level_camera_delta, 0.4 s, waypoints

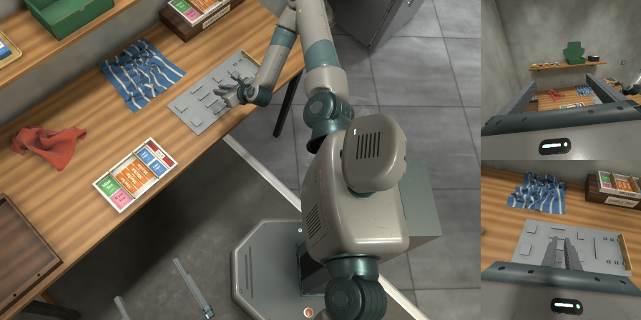R 21 1374 902, -52 69 51, 70 0 71, 18. L -121 907 114, -55 7 83, 83 -11 55, 128. Base. Camera 1496, 7 91 40, 100 -8 0

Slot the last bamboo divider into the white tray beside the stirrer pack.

R585507587503500503500 L500500500 B500500500
